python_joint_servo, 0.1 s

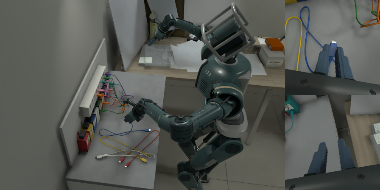R joints 35 78 -10 117 74 -87 28, 461 -408 260, 57 -1 -82, 0 -100 1, 22. L joints 107 52 -122 114 67 -41 45, 517 177 114, 50 -28 -82, -48 -88 0, 12. Torso joints 382. Base. Camera 318 1189 1175, 9 -75 -65, -99 -13 2
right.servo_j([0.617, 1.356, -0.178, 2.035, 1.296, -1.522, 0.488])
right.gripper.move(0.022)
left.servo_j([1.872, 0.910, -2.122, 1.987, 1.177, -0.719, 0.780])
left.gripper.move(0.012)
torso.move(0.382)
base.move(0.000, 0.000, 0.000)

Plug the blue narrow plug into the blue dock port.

left.servo_j([1.838, 0.866, -2.087, 1.988, 1.052, -0.824, 1.046])
left.gripper.move(0.000)
